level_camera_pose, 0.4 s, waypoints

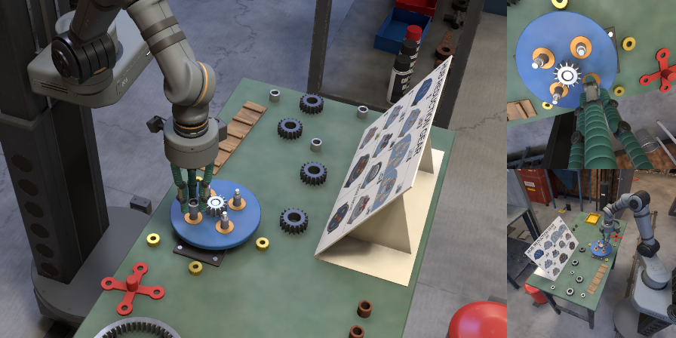R -85 1049 985, 0 100 0, 13 0 -99, 25. Base. Camera 1135, 2 70 72, 100 -3 0
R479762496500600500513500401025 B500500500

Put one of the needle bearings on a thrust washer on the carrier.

R479767496500600500513500401018
